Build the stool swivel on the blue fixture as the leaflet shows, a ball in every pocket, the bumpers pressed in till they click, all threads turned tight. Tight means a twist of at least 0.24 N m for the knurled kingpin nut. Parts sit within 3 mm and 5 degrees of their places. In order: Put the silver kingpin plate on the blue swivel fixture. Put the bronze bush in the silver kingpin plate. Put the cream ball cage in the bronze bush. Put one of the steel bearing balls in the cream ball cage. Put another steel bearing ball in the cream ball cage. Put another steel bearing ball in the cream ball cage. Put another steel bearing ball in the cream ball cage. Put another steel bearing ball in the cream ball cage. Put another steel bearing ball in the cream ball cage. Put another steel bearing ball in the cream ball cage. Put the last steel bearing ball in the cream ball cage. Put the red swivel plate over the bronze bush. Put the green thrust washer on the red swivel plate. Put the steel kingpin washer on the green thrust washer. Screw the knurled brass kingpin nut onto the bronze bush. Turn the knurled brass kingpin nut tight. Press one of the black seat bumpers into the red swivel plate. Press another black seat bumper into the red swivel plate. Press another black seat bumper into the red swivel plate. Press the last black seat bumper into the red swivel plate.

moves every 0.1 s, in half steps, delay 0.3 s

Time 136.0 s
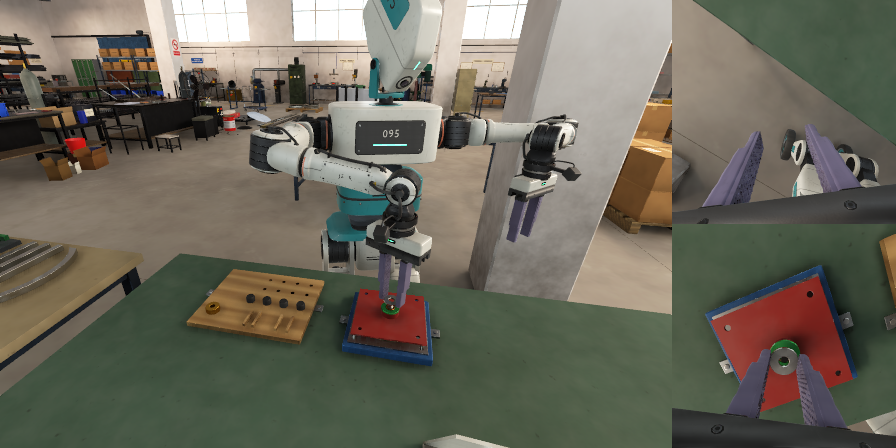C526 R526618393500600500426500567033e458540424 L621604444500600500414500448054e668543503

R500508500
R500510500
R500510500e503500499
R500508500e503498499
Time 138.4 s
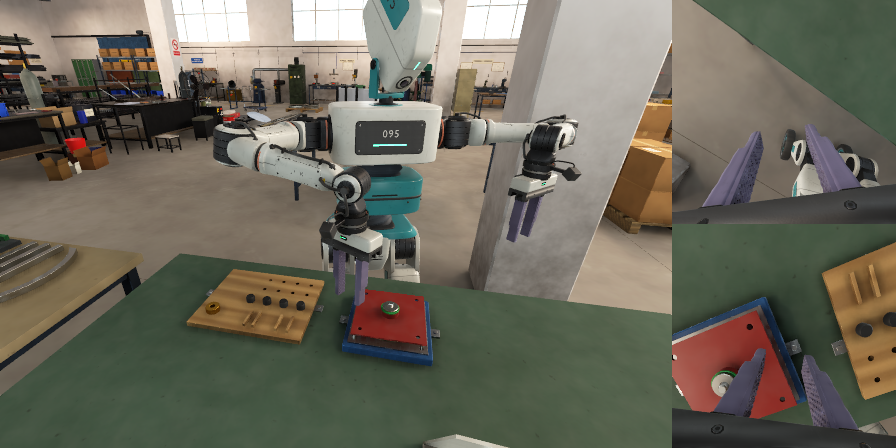C526 R497618396501600499426501567046e432539434 L621604444500600500414500448054e668543503

R388512512
R389510510
R388512512
R388512512
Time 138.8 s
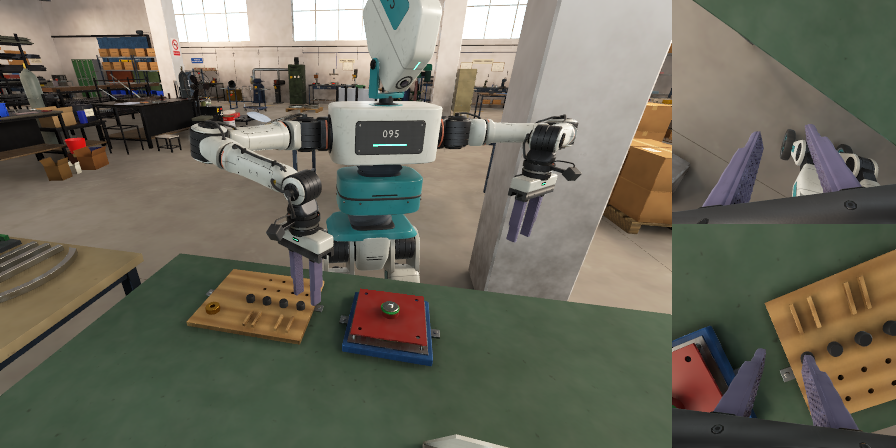C526 R475620399501600499425501567046e418540443 L621604444500600500414500448054e668543503

R387512513
R387512513
R388512512
R391510511
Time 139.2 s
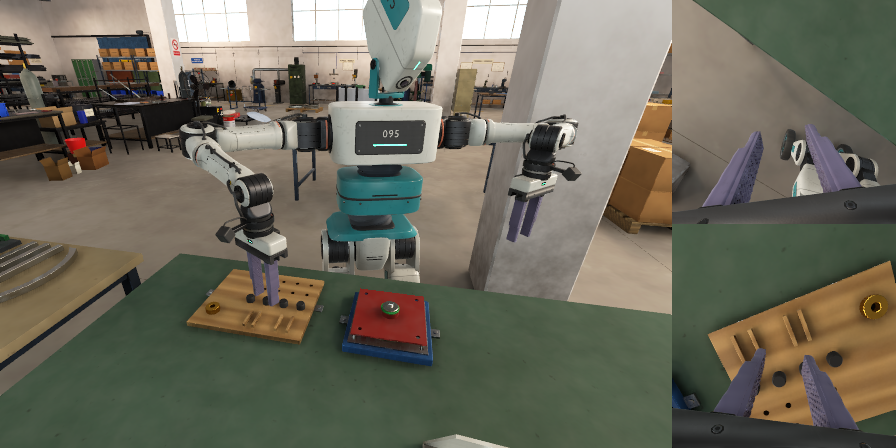C526 R451623401501600499425501567046e406542458 L621604444500600500414500448054e668543503

R406508509
R425508508
R457504505
hold
